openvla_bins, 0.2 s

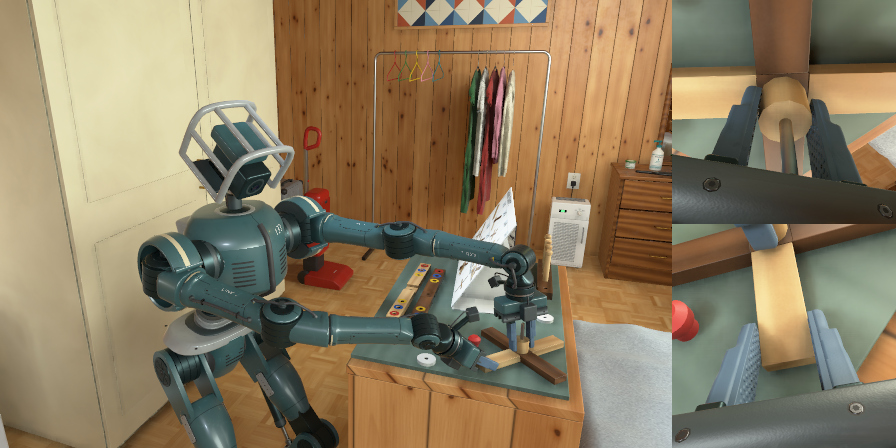R 345 314 1191, 76 42 49, 41 27 -87, 35. L 440 283 1225, 12 96 25, 98 -16 15, 34. Base. Camera 1544, -1 -95 -31

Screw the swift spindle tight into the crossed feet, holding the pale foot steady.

128 128 128 128 128 128 0 128 128 128 141 207 150 0 128 128 128
